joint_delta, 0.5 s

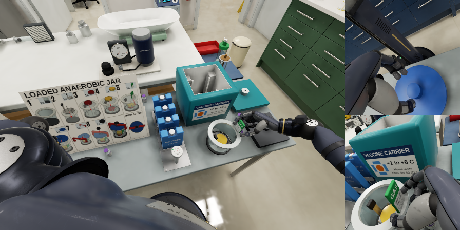R joints 54 43 -76 75 138 -52 -25, 511 -97 115, -52 64 -56, 77 64 2, 27, tips 15 18 124, 15 76 125, 6 43 73, -10 41 63, -21 39 56. L joints 78 122 -125 123 102 -72 -135, 70 426 72, 0 0 -100, 57 82 0, 47, tips 15 -16 124, 24 -78 125, 6 -78 125, -10 -41 66, -22 -39 60. Torso joints 732. Base. Camera 116 30 652, 52 24 -82, 42 -91 0

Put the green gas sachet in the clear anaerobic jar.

R591549435626354586618501t500500500i500500500m500500502r500499503l501500504 L500500500500500500500499t500500500i500500500r500500500l500501499 B500500500
